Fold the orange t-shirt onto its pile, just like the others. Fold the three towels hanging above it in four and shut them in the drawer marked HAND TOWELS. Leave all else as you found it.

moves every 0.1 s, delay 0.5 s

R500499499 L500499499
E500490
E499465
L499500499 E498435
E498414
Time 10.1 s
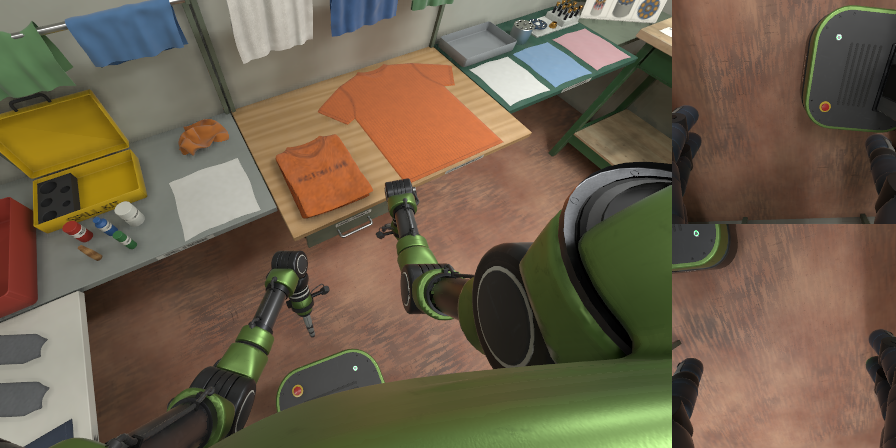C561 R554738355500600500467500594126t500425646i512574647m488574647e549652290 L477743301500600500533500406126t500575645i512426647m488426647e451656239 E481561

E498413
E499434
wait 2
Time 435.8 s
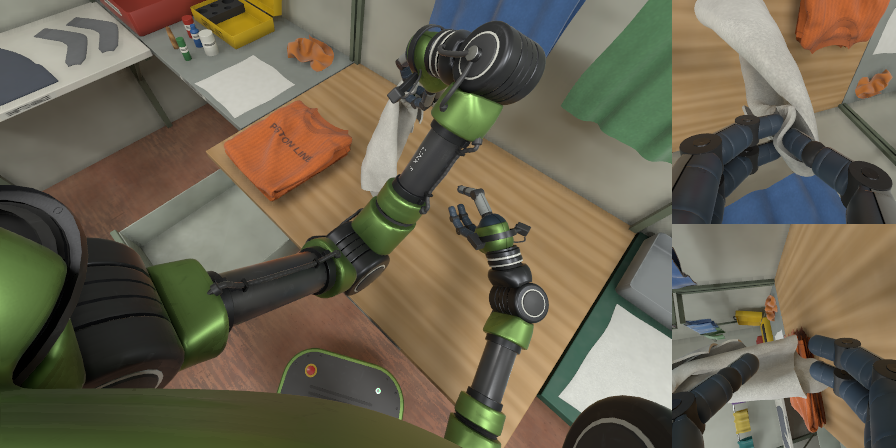C561 R572643340475528593508596473039t500471645i512527646m488528647e549656208 L538594371500583556438456565000t500507643i512492645m488492645e509625297 E515560

hold
R498498499
hold
hold
R498499500
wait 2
R500499498499499499500 L499499500
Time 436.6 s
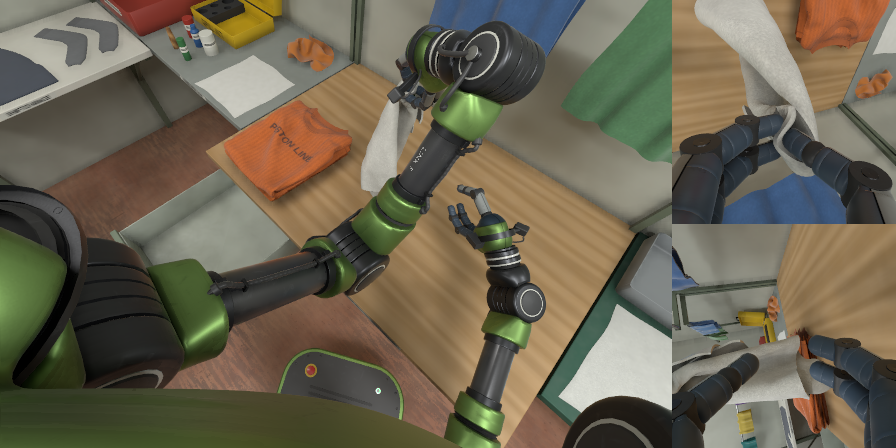C561 R572643341475527593507596474039t500471645i512527646m488528647e549656207 L538594371500583556438456565000t500507643i512492645m488492645e509625297 E515560

R502499496499498497500 L500500502
R506499494498497495500 L503500506499500500500
R509499493497495493500 L505501509
R512499491495493490500 L507503512498500500500
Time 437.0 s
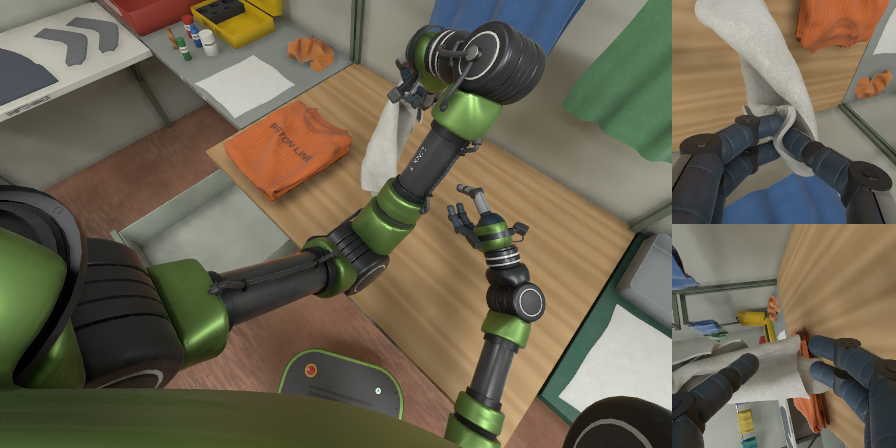C561 R572643341475527593507596474039t500471645i512527646m488528647e549656207 L538594371500583556438456565000t500507643i512492645m488492645e509625297 E515560

R514499490492491488500 L509505515498501500500
R515499489490490486500 L511506518498501500500
R514499489489491486500 L512507519498501500500
R514499489488491486500 L512509519497501500500
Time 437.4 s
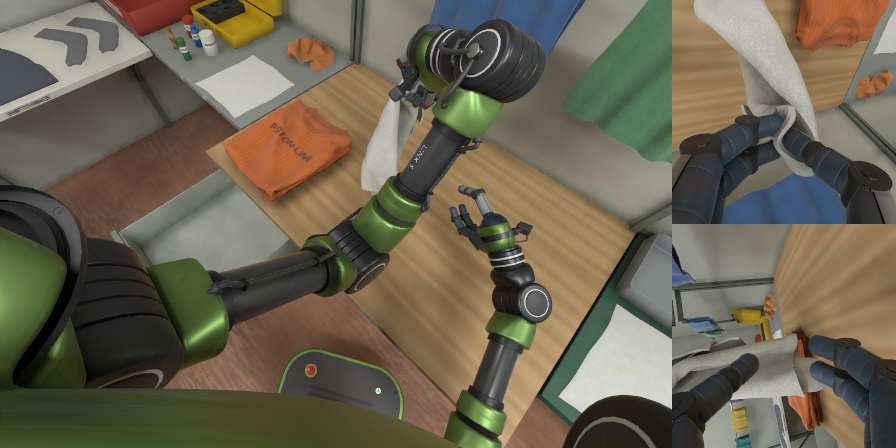C561 R573643340473529592512595473039t500471645i512527646m488528647e549656208 L539594372500583555438456565000t500507643i512492645m488492645e509625298 E515560

R513499489487492487500 L511511517497502500500
R512499490486493488500 L508513512498501499500
R511498491485494488500 L504516506498501498500
R511498491485494488500 L499519498498501497500
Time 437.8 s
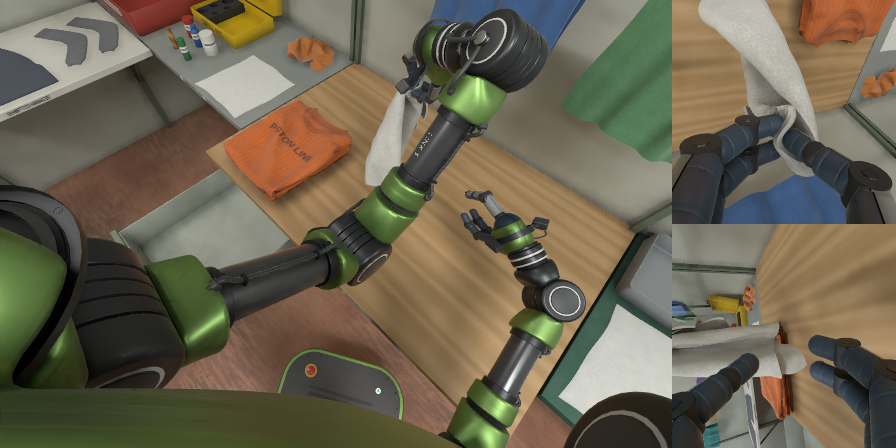C561 R578643336469542585529590466039t500471645i512527646m488528647e550657214 L542596378500585553439458567000t500507643i512492645m488492645e509622300 E515560

R511498491484495488500 L495521492498502496500
R510499492484496489500 L492523487499501496500
R510499492483497490500 L491525483499501496500
R510498492483497491500 L490527480499501495500
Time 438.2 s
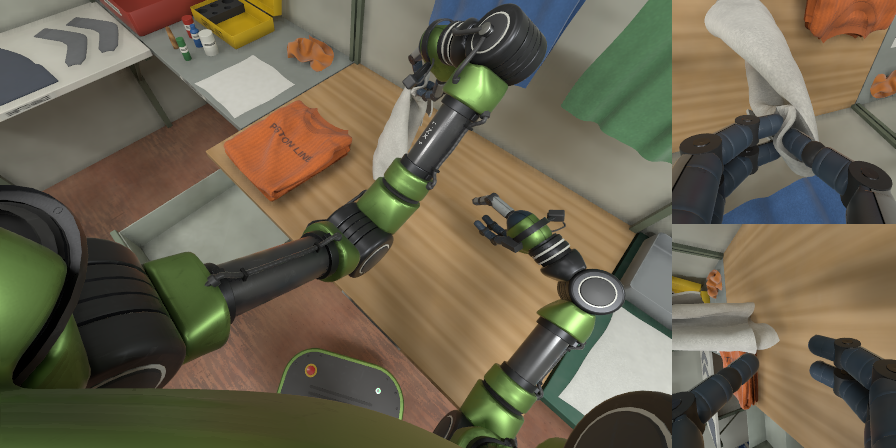C561 R583643332469560574546578457039t500471645i512527646m488528647e555658222 L546600383501587550439460569000t500507643i512492645m488492645e510619303 E515560

R510498492482498491500 L490528478499502495500
R509498493482499492500 L489529477500502495500
R508498493482500493500 L489528476500501495500
R507498494484501494500 L489527476500501495500
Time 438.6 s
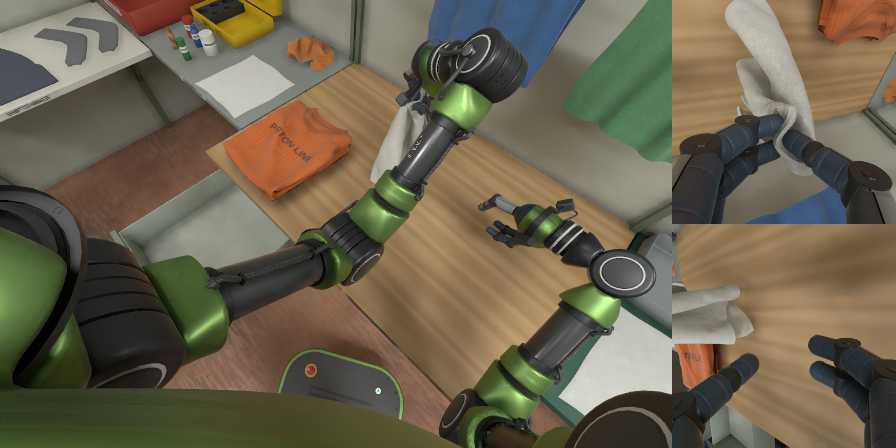C561 R587644329475576559558561446039t500471645i512527646m488528647e563658230 L545609381505587548439465571000t500507643i512492645m488492645e506624301 E515560

R506499495487501495500 L489527477499501496500
R504499496490501496500 L490527478499501496500
R502499497494501498500 L490526479499501497500t500490496i500509497m500508497
R500499498497501499500 L490525479499501497500t500496499i500504499m500504499
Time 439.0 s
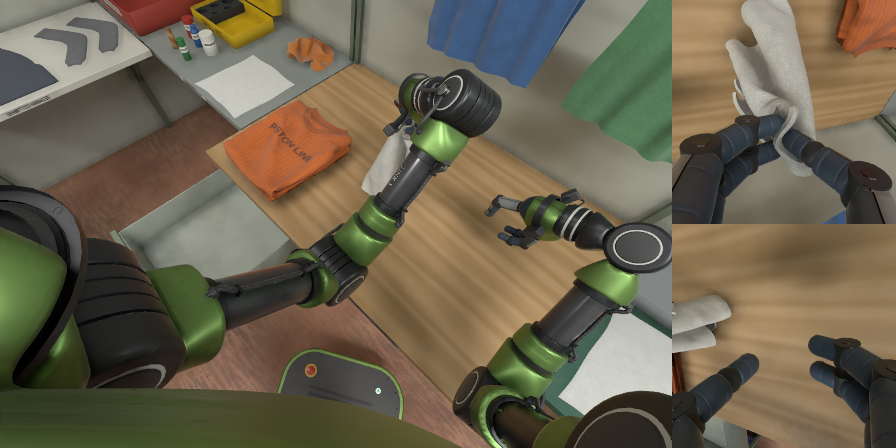C561 R591644326483590541565542436039t500471645i512527646m488528647e570656240 L542619373511587548438469572000t500507643i512492645m488492645e500634294 E515560

L490525479499501497500i500505498
L489526478499501496500t500494498m500505498
R499499500 L489526478500501496500
L489525477500501496500i500506498
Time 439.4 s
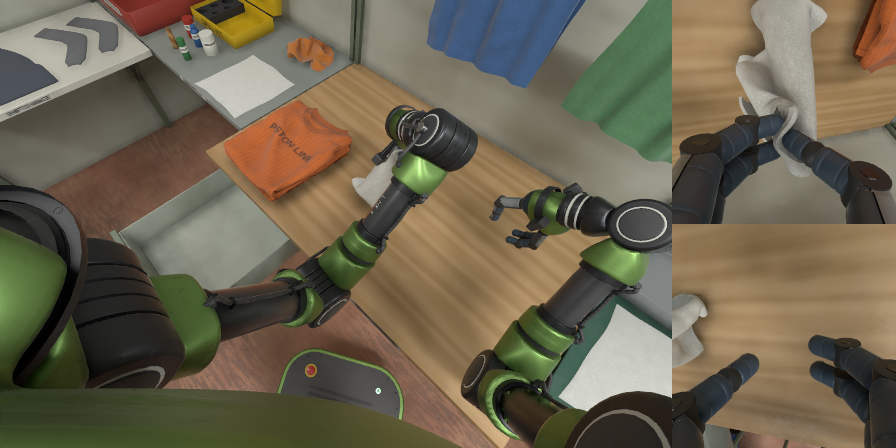C561 R594644324488595527566528431039t500471645i512527646m488528647e574654247 L539628366516587547437472573000t500507643i512492645m488492645e492642287 E515560

L490525477500501497500m500506498
L490525477499501497500
L489525477499501497500
L489525476499502497500
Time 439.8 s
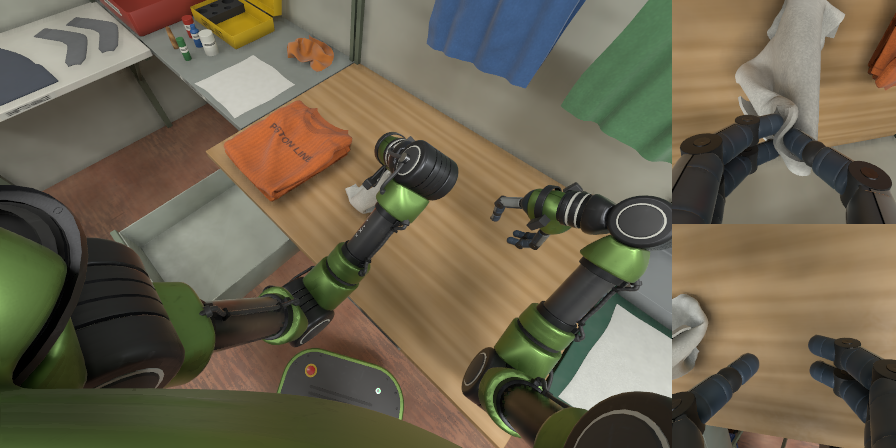C561 R594644324489596525566526429039t500471645i512527646m488528647e575654248 L536638358521586546437476574000t500508644i512491646m488491646e484649279 E515560

L488525476
R499499499 L488525476500501497500
L488524476499501497500
L489524475
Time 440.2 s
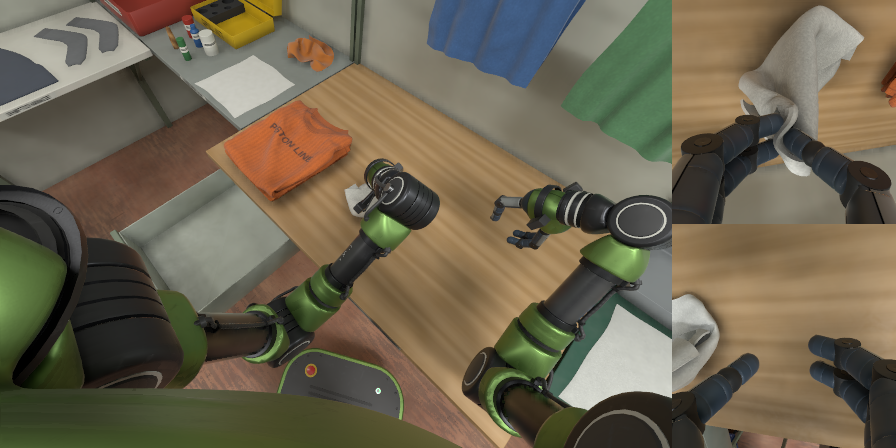C561 R594644324489596525566526429039t500471645i512527646m488528647e575654248 L533647350525585545437479575000t500508644i512491646m488491646e475654271 E515560

L489524475499501498500
L488524475499501498500
L488524474499501498500
L488523474499501498500
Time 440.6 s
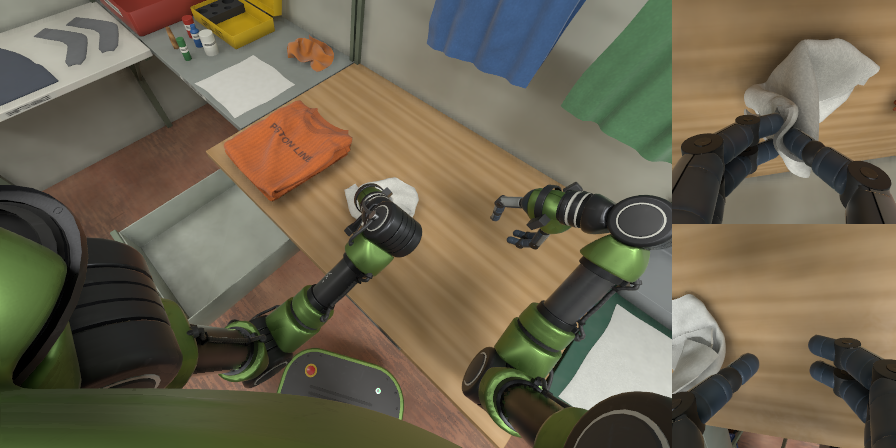C561 R594644324489596525566526429039t500471645i512527646m488528647e575654248 L530655343528585545438481576000t500508644i512491646m488491646e465657263 E515560

L488523474499501498500
L488522474499502498500m500507497
L488521475
L489519478499501499500
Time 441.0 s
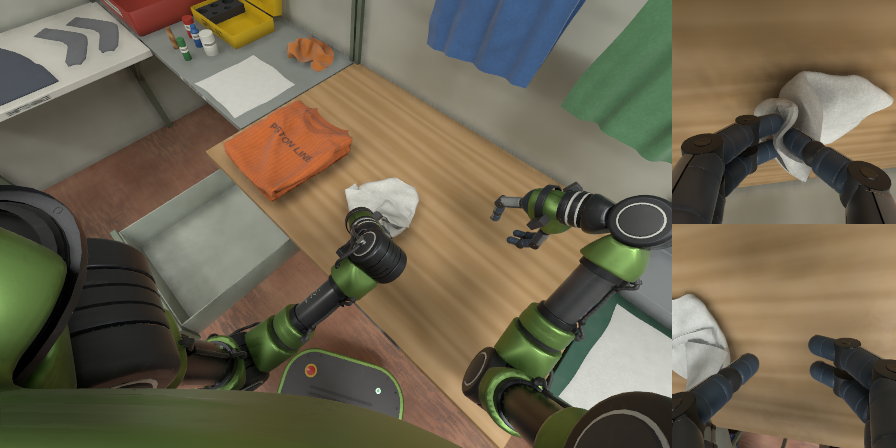C561 R594644324489596525566526429039t500471645i512527646m488528647e575654248 L526664334531585544438483577000t500508644i512491646m488491646e454658255 E515560

L490516480499501499500
L492514483499501499500
L493512485
L494510487499500499500
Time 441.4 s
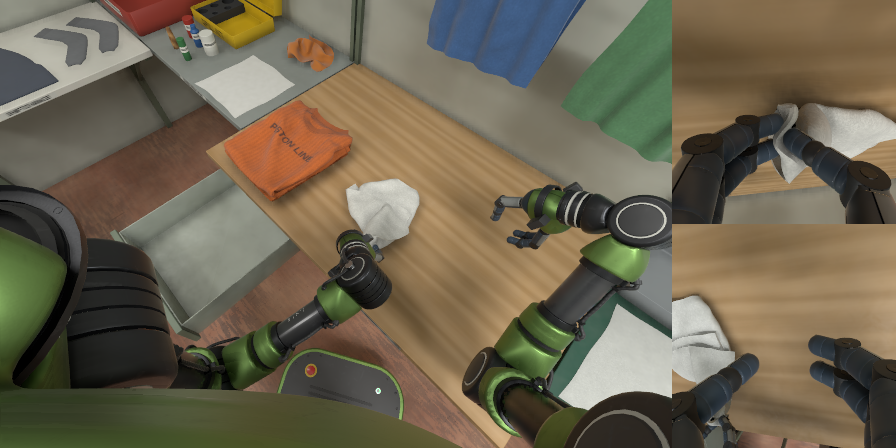C561 R594644324489596525566526429039t500471645i512527646m488528647e575654248 L522674324534584542439486578000t500508644i512491646m488491646e443658249 E515560

L494507490
L496505493
L498503495
hold
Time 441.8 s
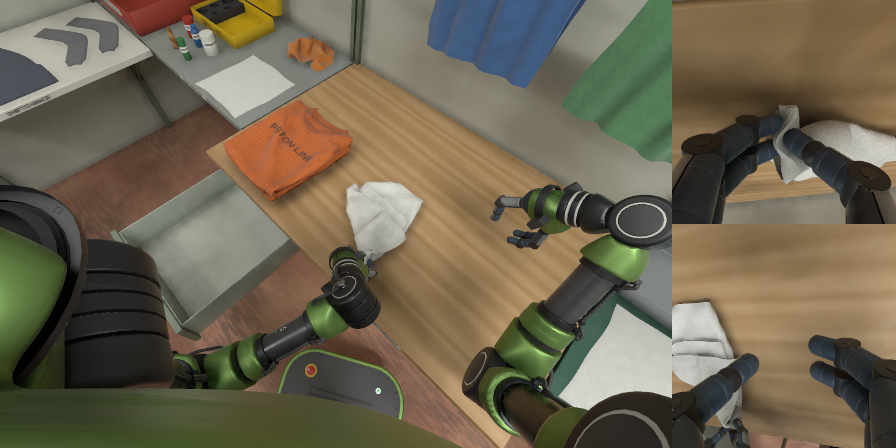C561 R594644324489596525566526429039t500471645i512527646m488528647e575654248 L519679317535584541439487579000t500508644i512491646m488491646e434656246 E515560

L499500498
hold
hold
hold
